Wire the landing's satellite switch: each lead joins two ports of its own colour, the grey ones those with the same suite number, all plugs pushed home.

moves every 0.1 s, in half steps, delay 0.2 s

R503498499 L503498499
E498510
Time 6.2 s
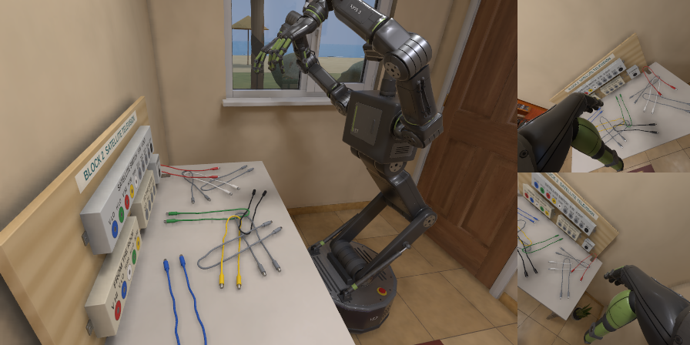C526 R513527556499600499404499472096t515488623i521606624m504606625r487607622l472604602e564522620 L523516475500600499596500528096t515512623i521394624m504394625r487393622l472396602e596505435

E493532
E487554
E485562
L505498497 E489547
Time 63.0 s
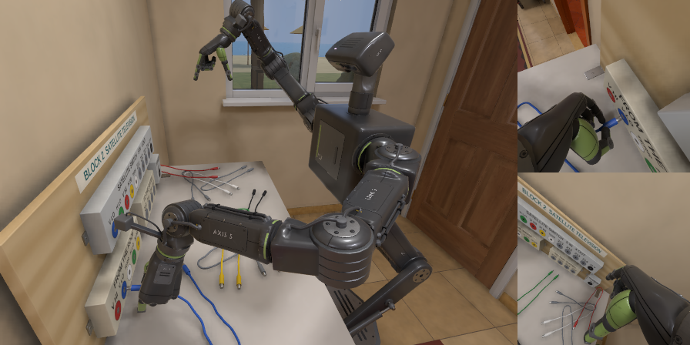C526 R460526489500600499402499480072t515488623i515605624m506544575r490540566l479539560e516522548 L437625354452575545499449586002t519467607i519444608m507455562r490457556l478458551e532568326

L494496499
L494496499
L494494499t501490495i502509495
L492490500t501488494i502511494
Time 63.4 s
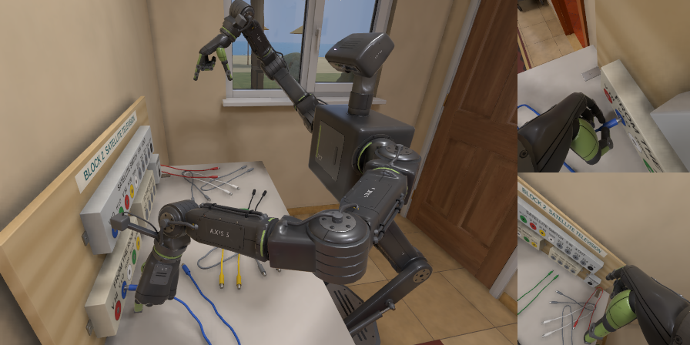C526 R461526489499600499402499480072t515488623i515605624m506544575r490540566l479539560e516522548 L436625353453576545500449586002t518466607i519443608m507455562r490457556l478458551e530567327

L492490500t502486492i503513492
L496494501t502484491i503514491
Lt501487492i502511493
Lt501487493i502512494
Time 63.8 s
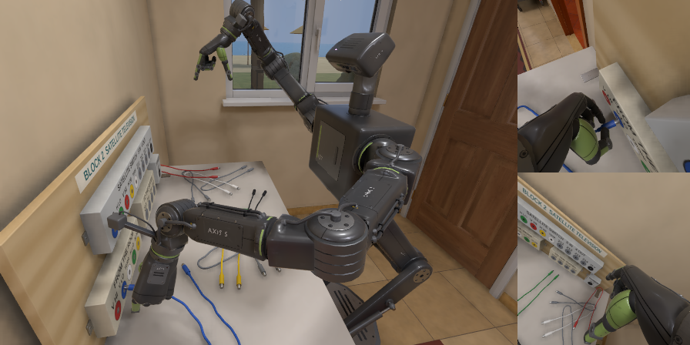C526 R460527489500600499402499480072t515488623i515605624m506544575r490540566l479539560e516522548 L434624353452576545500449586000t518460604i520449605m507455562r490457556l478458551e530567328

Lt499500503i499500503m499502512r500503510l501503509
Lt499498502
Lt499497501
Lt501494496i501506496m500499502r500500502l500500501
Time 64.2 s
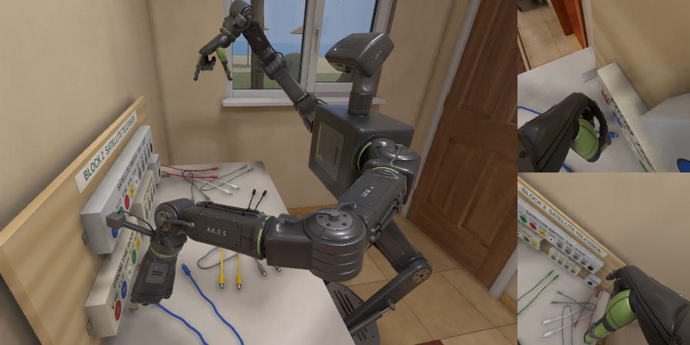C526 R461526489499600499402499480072t515488623i515605624m506544575r490540566l479539560e516522548 L434624353452576545500449586000t518460606i519449607m506457568r490459560l479460555e530567328

Lt502488492i503512492m500500497r500500497l500500497
Lt501494496i501508496l501500497
Lt500499499i500502499m500500497r500500497l501499497
Lm500500497r500500497l501499498
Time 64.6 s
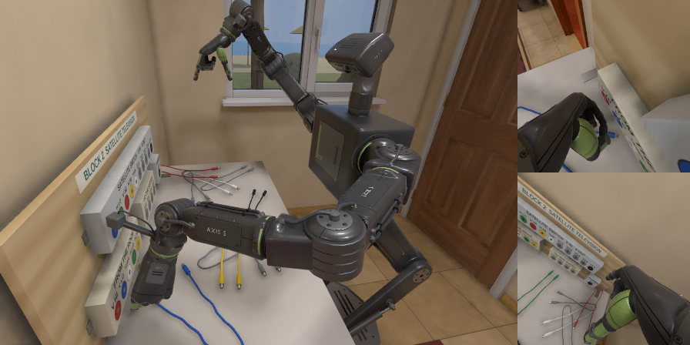C526 R460526489500600499402499480072t515488623i515605624m506544575r490540566l479539560e516522548 L434624353452576545500449586000t517459606i519449607m506457572r490460564l479461558e530567328

Lt500499499i500501499m500500497l500500498
Lm500499498r500499498l500499498
Ll500500499
hold
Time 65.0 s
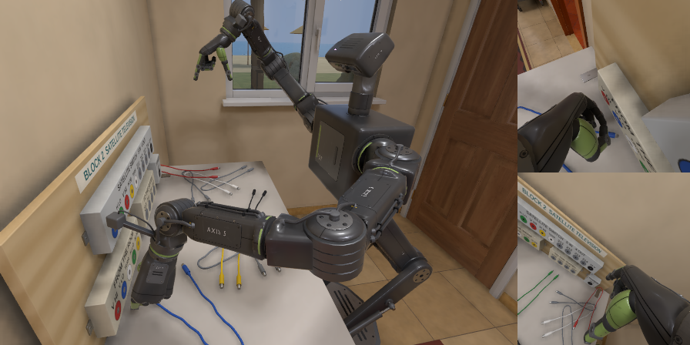C526 R460526489500600499402499480072t515488623i515605624m506544575r490540566l479539560e516522548 L434624353452576545500449586000t517460606i519449607m506457568r490460560l479460554e530567328

Lr499499500l500500501
Li501501499
Lr500500501
hold
Lm500500501
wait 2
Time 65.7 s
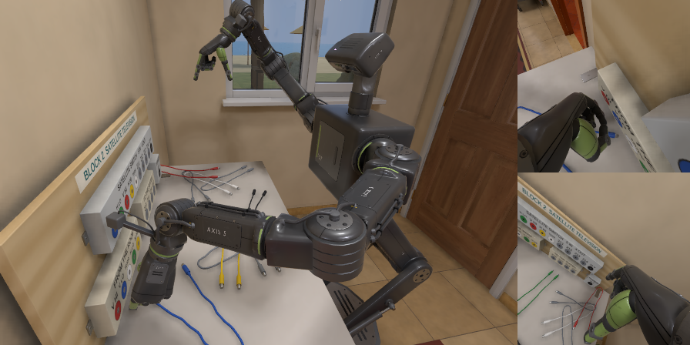C526 R460526489500600499402499480072t515488623i515605624m506544575r490540566l479539560e516522548 L434624353452576545500449586000t517460606i520449607m506456568r490459561l479460555e530567328

hold
hold
hold
hold
hold
Li500502499
hold
hold
hold
hold
hold
hold
hold
hold
hold
hold
hold
hold
hold
hold
hold
hold
hold
hold
hold
hold
hold
hold
hold
Lt501498499
hold
hold
hold
hold
hold
hold
hold
hold
hold
hold
hold
hold
hold
hold
hold
Lt500499499
hold
hold
hold
hold
hold
hold
hold
Lt500498499
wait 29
Lt501497499i500503499
hold
hold
Lt500498499i500502499
hold
Li500501499
hold
hold
hold
hold
hold
Lt500500499i500500499
Lt500504500i499494500m500500502r500500502l500500502
Lt501509501i499488501r500502503l500501504
Lt500510501i498487501m500500502r500502503
Lm500500502r500501503
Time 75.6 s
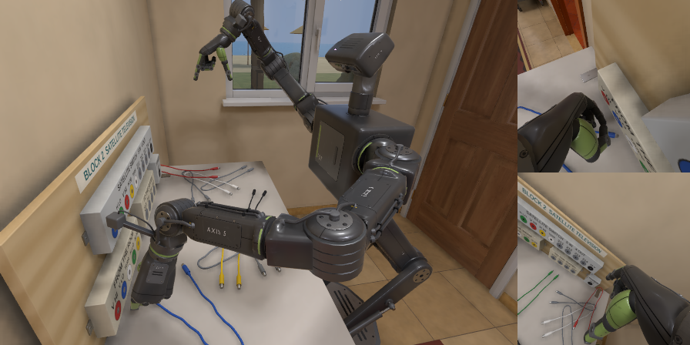C526 R460526489500600499402499480072t515488623i515605624m506544575r490540566l479539560e516522548 L434624353452576545500449586000t517462606i519446607m506456569r490459562l478460556e530567328

Lm500500502
Lt500501500m500500502l501500501
Lm500500502r500499501
Li500501500m500500502
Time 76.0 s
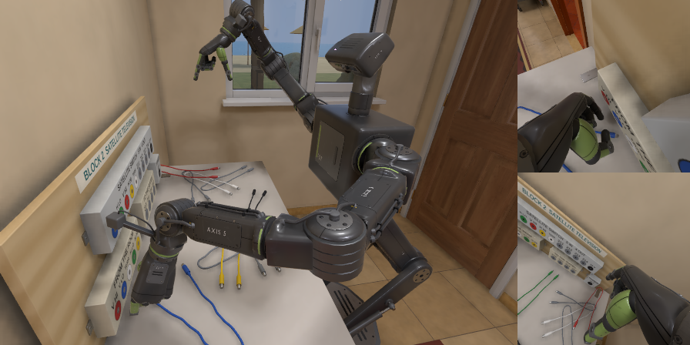C526 R460526489500600499402499480072t515488623i515605624m506544575r490540566l479539560e516522548 L434624353452576545500449586010t517471606i517434608m506456573r490460565l479461559e530567328

hold
L510486502
L522468504
L539456508
L561456511
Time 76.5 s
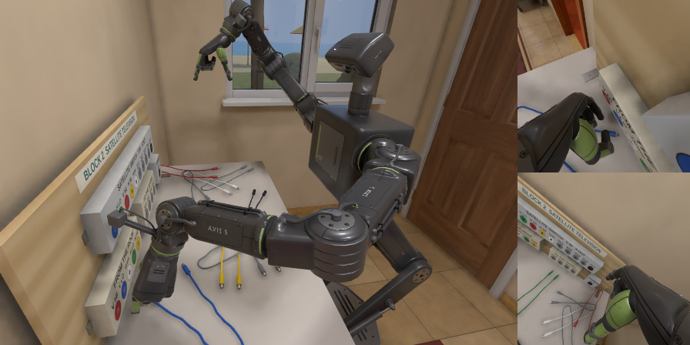C526 R460527489500600499402499480072t515488623i515605624m506544575r490540566l479539560e516522548 L436621354452576545500449586010t517471606i517435608m506456574r490460566l479461560e531565326

L560466517494506501500
L540482525484514501500
L515496526479518502500
L492504519483516503500
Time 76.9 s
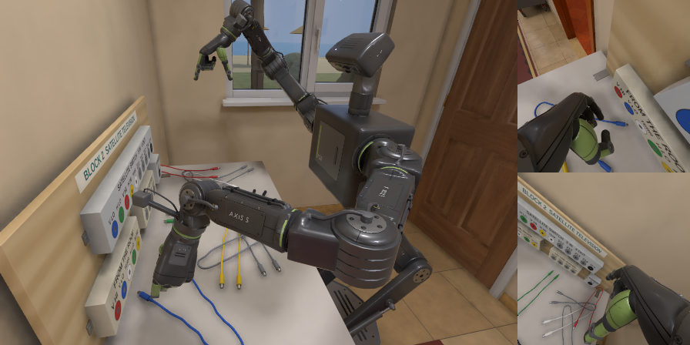C526 R461526489499600499402499480072t515488623i515605624m506544575r490540566l479539560e516522548 L447614357454578542505455589010t517471606i517435608m506456574r490460566l479461560e538562322

L483506513487514501500
L484506507489512502500e483492513
L484512509485514503500e478496516
L475522511478520506500
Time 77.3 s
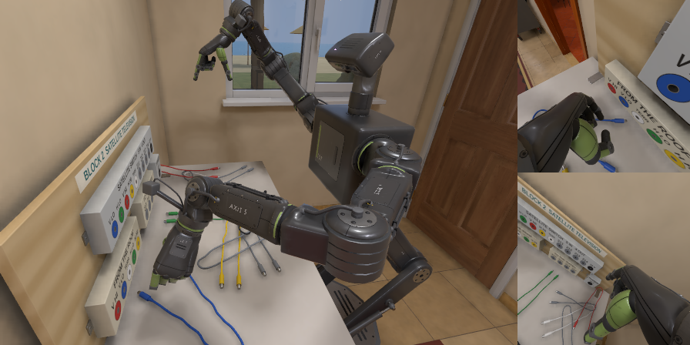C526 R460527489500600499402499480072t515488623i515605624m506544575r490540566l479539560e516522548 L444616360457582538516465592010t517471606i517435608m506456574r490460566l479461560e534561324

L468534516471526510500
L469548514467530512500
L475548511469530512500
L487542505475524513500
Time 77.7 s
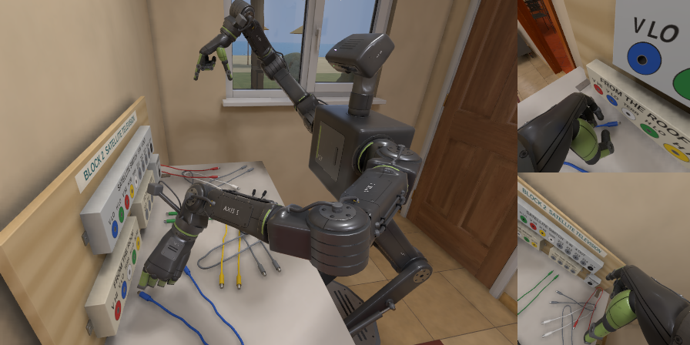C526 R460526489499600499402499480072t515488623i515605624m506544575r490540566l479539560e516522548 L438624363458586529535486593010t517471606i517435608m506456574r490460566l479461560e529565328

L493528503485514511500
L500512502495506505500
hold
hold
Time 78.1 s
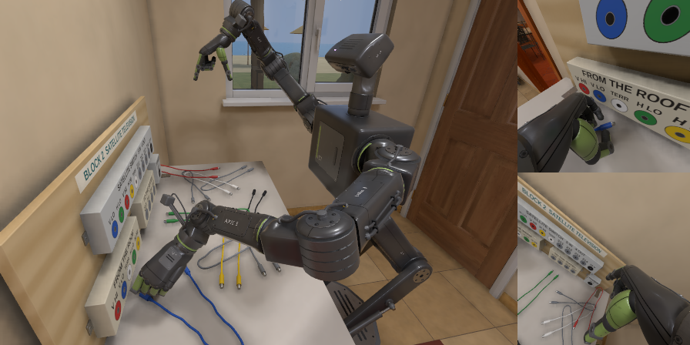C526 R460526489500600499402499480072t515488623i515605624m506544575r490540566l479539560e516522548 L435631364456587523547500588010t517471606i517435608m506456574r490460566l479461560e528569329

hold
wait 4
L488508500
L476518499500502500500e479506520
L471522500
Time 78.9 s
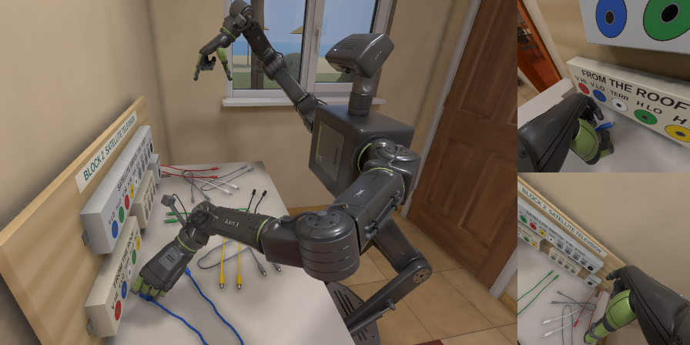C526 R460526489500600499402499480072t515488623i515605624m506544575r490540566l479539560e516522548 L435631363456587524547500588010t517471606i517435608m506456574r490460566l479461560e527569330

L473520501
L482522500
L482526498
L484532497i500498500
